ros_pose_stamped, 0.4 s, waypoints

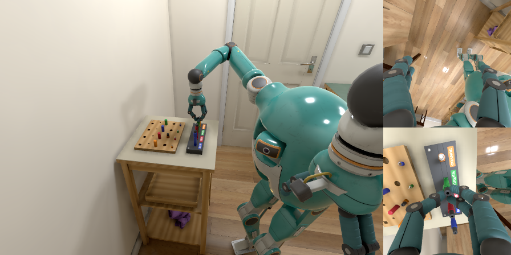R 299 -379 973, -6 0 -100, -86 51 5, 3, tips 0 -10 146, 12 12 147, -12 7 146. L 317 371 1203, 0 0 -100, 0 -100 0, 126, tips 0 75 145, 12 -74 147, -12 -74 147. Base. Camera 562 499 1525, -21 -81 -55, -97 26 -1
right_pose: {position: {x: 0.2991, y: -0.3790, z: 0.9729}, orientation: {x: 0.496, y: -0.868, z: -0.014, w: 0.026}}
right_gripper: {position: 0.0028}
right_thumb: {thumb_x: 0.0000, thumb_y: -0.0104, thumb_z: 0.1459}
right_index: {index_x: 0.0115, index_y: 0.0125, index_z: 0.1474}
right_middle: {middle_x: -0.0115, middle_y: 0.0066, middle_z: 0.1458}
left_pose: {position: {x: 0.3175, y: 0.3709, z: 1.2027}, orientation: {x: 1.000, y: 0.000, z: 0.000, w: 0.001}}
left_gripper: {position: 0.1261}
left_thumb: {thumb_x: 0.0000, thumb_y: 0.0751, thumb_z: 0.1454}
left_index: {index_x: 0.0115, index_y: -0.0740, index_z: 0.1466}
left_middle: {middle_x: -0.0115, middle_y: -0.0740, middle_z: 0.1466}
base: {forward: 0.0000, left: 0.0000, turn_left: 0.000}

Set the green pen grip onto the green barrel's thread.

right_pose: {position: {x: 0.3015, y: -0.3849, z: 0.9718}, orientation: {x: 0.066, y: -0.997, z: -0.025, w: 0.018}}
right_gripper: {position: 0.0006}
right_thumb: {thumb_x: 0.0000, thumb_y: -0.0086, thumb_z: 0.1451}
right_index: {index_x: 0.0115, index_y: 0.0088, index_z: 0.1462}
right_middle: {middle_x: -0.0115, middle_y: 0.0063, middle_z: 0.1457}
left_pose: {position: {x: 0.3175, y: 0.3707, z: 1.2028}, orientation: {x: 1.000, y: 0.000, z: 0.000, w: 0.001}}
base: {forward: -0.0001, left: -0.0001, turn_left: 0.000}
